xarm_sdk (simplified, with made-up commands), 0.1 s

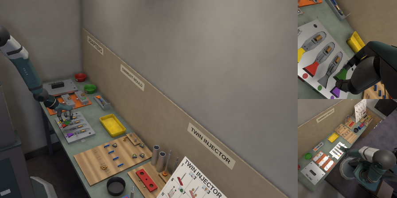R -46 -399 94, -20 0 -98, -1 -100 0, 15, tips 15 25 124, 15 67 125, 7 44 63. Base. Camera -1169 -86 1069, 64 -52 -57, -57 -82 12
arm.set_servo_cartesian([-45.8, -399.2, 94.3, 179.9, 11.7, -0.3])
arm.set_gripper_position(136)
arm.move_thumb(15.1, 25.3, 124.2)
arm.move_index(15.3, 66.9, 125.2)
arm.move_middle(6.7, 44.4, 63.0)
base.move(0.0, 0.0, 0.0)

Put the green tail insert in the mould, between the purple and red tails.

arm.set_servo_cartesian([-44.5, -399.4, 71.2, 179.8, 11.8, -0.4])
arm.set_gripper_position(2)
arm.move_thumb(15.8, 33.8, 122.4)
arm.move_index(16.3, 58.5, 123.4)
arm.move_middle(6.7, 44.5, 63.0)
base.move(0.1, 0.0, 0.0)
